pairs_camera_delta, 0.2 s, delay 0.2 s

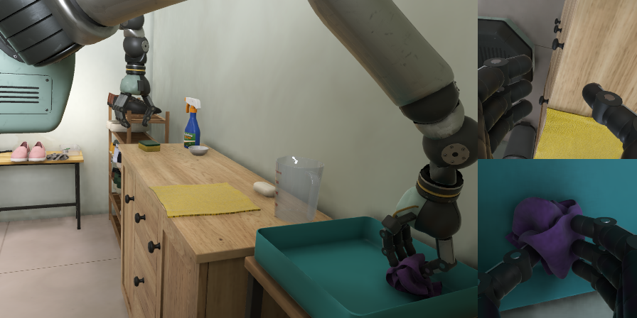R 298 174 661, 0 85 53, -52 -45 72, 24, tips 0 -22 145, 23 20 147, 0 20 147, -23 20 146. L -330 -119 1233, -7 97 22, 83 -6 56, 45, tips 0 32 145, 23 -30 146, 0 -30 147, -23 -30 147. Base. Camera 353, 7 -97 -22

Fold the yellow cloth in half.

R: position x=+6 y=+0 z=-8 rotation rx=-5.8 ry=+1.8 rz=-2.9 grip=+9 thumb thumb_x=+0 thumb_y=-4 thumb_z=+0 index index_x=+0 index_y=+4 index_z=+0 middle middle_x=+0 middle_y=+4 middle_z=+0 ring ring_x=+0 ring_y=+4 ring_z=+0 | L: position x=+0 y=+0 z=+0 grip=+1 thumb thumb_x=+0 thumb_y=+0 thumb_z=+0 index index_x=+0 index_y=+0 index_z=+0 middle middle_x=+0 middle_y=+1 middle_z=+0 ring ring_x=+0 ring_y=+0 ring_z=+0 | base forward=+0 left=+0 turn_left=+0.0
